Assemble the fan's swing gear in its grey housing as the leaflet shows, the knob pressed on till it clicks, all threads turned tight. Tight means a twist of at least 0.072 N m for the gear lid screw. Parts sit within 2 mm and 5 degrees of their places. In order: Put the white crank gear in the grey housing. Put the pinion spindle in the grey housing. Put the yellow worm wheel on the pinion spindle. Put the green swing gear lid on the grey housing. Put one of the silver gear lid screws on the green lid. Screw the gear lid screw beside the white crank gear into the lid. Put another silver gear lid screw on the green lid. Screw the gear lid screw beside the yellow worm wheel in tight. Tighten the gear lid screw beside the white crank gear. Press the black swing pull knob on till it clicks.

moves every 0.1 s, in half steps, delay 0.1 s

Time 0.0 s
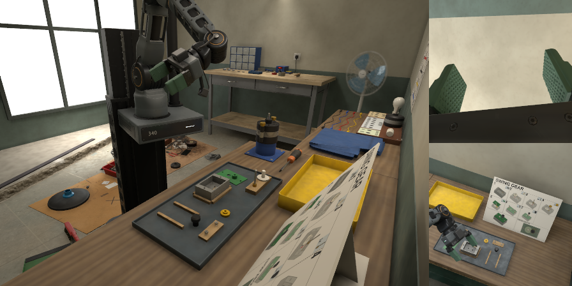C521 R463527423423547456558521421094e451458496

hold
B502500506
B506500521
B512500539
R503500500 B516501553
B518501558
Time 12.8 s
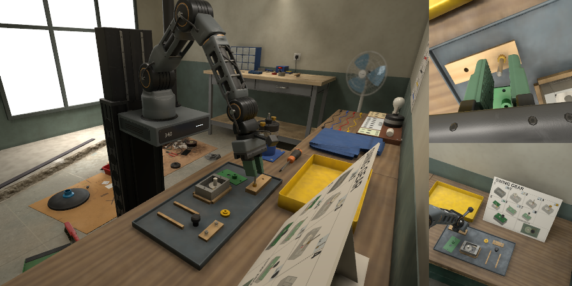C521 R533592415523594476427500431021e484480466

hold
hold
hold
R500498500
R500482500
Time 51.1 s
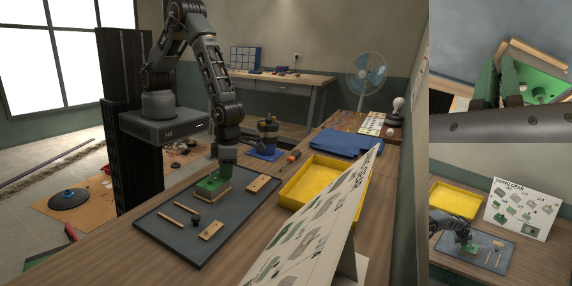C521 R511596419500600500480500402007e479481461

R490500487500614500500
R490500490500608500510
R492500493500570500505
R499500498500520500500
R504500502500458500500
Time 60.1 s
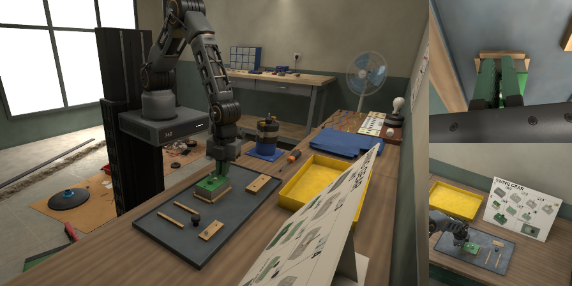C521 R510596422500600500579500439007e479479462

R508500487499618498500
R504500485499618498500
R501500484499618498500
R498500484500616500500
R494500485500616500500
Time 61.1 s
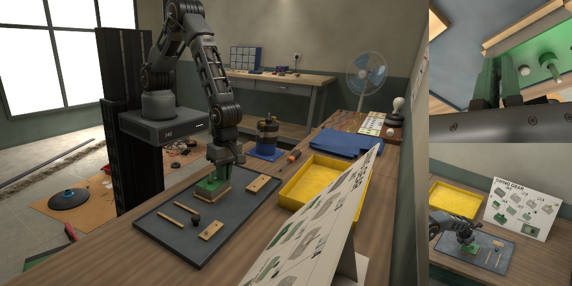C521 R510596416500600500414500450007e478481460

R509500508500406500500
R510500513500386500500
R508500514498384501500
R504500515498384501500
R502500516500382500500
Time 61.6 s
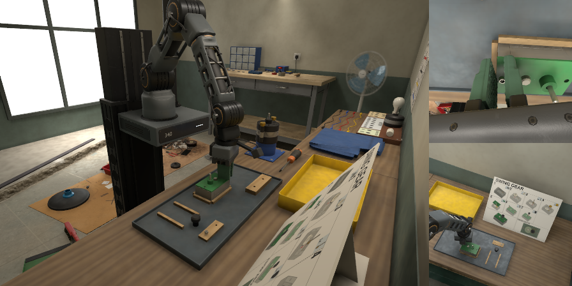C521 R511596418500600500473500404012e479481461

R498498514500384500500
R492500513498382501500
R490500513498382501500
R490500510500384500500
R488500507501386502500
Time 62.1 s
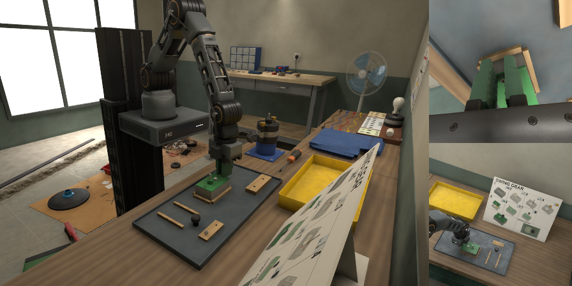C521 R510596422500600500575500434012e479479463

R487500502501392502487
R490500500500430500500
R497500500500482500500
R506500501500544500500
R512500499500592500500
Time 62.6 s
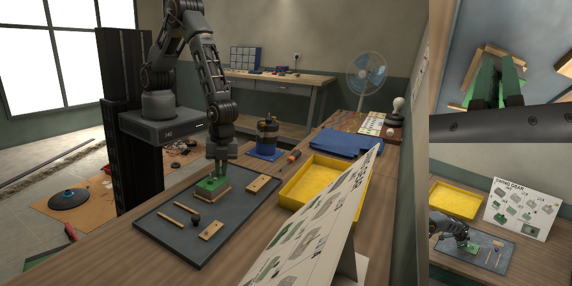C521 R508596423500600500600500500008e478478463

R514500495500612500500
R514500492500616500500
R512500489499618498500
R508500487499616498500
R505498486499616498500
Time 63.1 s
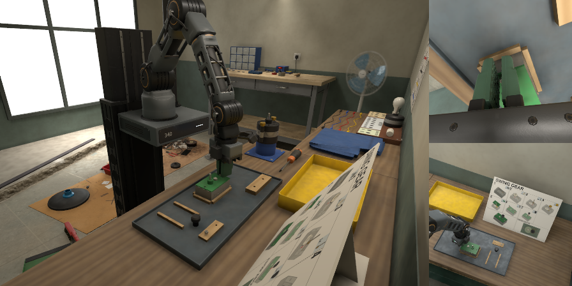C521 R511596421499600500554500416007e479480462

R502498486500616497500
R498498484500618497500
R496500485500618500500
R492500486500616500500
R490500490500608500510
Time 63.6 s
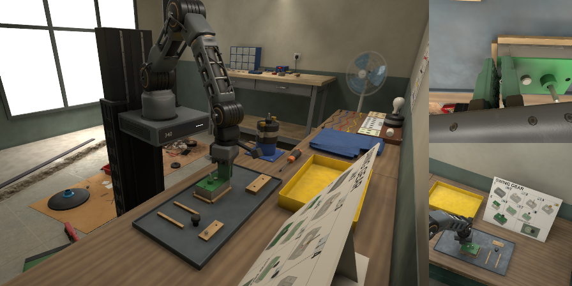C521 R511596417500600500450500414007e479481460

R492500493500570500505
R496500498500520500500
R502500503500458500500
R509500508500408500500
R511500512500388500500
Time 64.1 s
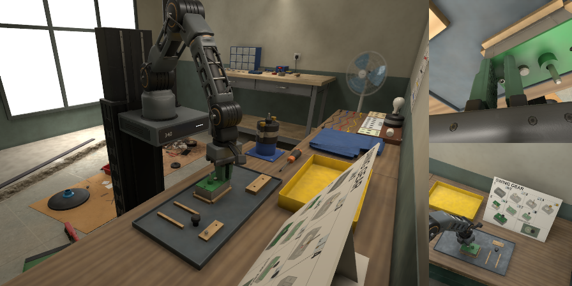C521 R510596416500600500427500432012e478481460

R508500514498382501500
R504500515498382501500
R500498517500382500500
R496498515500384500500
R494500512498384501500
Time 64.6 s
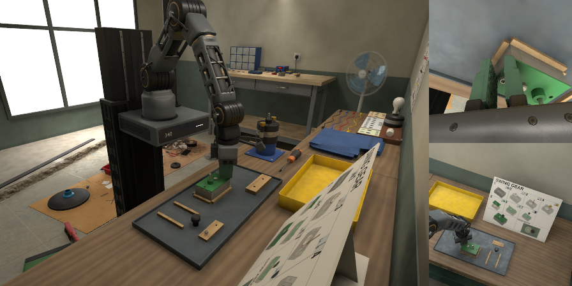C521 R511596420500600500517500402012e479480462

R491502512500384503500
R490500510501382502500
R486500508500384500500
R485500504500390500487
R490498500500430500500
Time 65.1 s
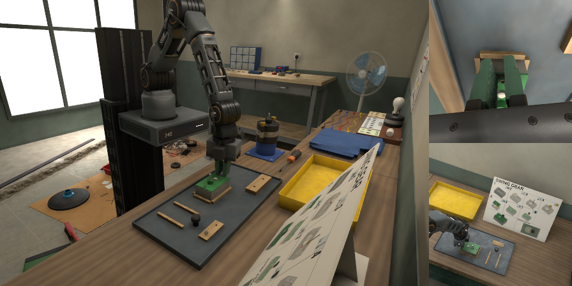C521 R509596423500600500596500471012e478478463

R497500500500472500500
R500500500
R500500500500498500500
hold
hold
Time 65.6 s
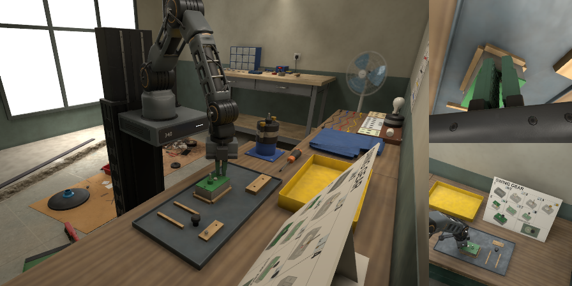C521 R508596423500600500600500503008e477478463

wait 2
R506500501500550500500
R512500499500598500500
R514500495502614499500
R513500490502616499500
R512500489500618500500
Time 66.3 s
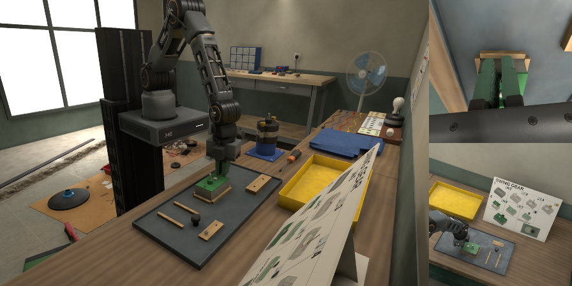C521 R509596423500600500586500448008e478479463

R508500487500616500500
R505500486499616498500
R501500484499618498500
R498500484500616500500
R494500485500616500500
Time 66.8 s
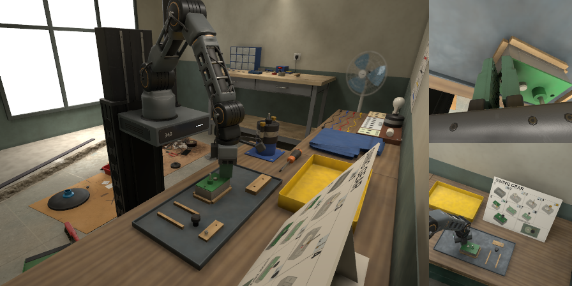C521 R511596419500600500480500402008e479481461

R492500486499616498500
R490500490499608498510
R492500493500570500505
R497500500500518500500
R504500502500456500500
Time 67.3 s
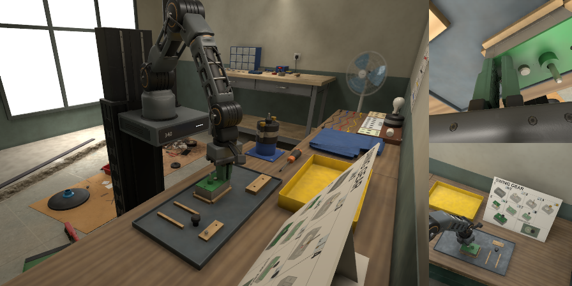C521 R509596416500600500413500451008e478481460

R509500508500408500500
R510500513500386500500
R508500514500384500500
R504500515498384501500
R501500514498384501500
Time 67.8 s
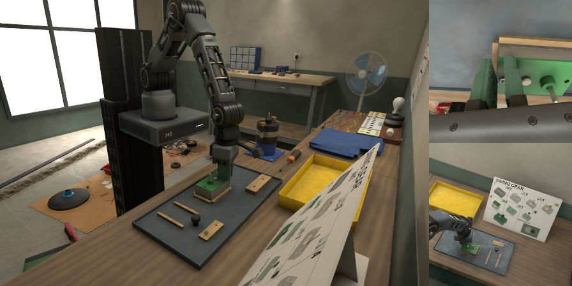C521 R511596418500600500474500404013e479481461

R498498514500384500500
R492498513500382500500
R490500513500384500500
R487500510500382500500
R488500507498384501500
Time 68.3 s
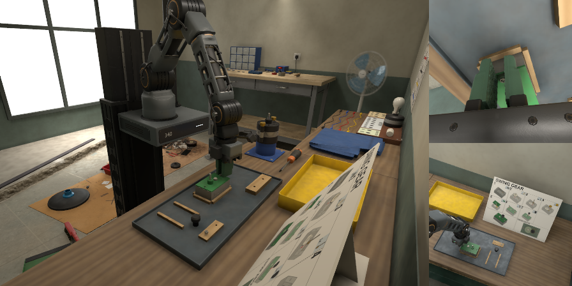C521 R510596422500600500574500433013e479479463

R487500502498390501487
R491500502500430500500
R497500500500480500500
R506500498500544500500
R513500498500592500500
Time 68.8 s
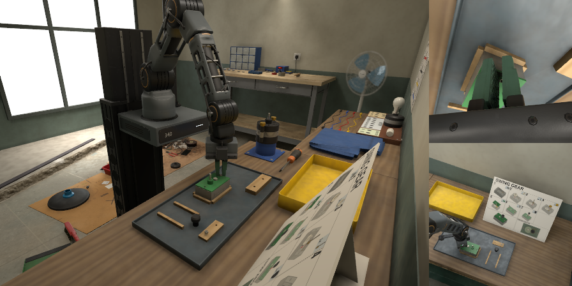C521 R508596423500600500600500500008e477478463

R514500495500612500500
R513500490502618499500
R512500489502616499500
R508500487500616500500
R505500486500618500500
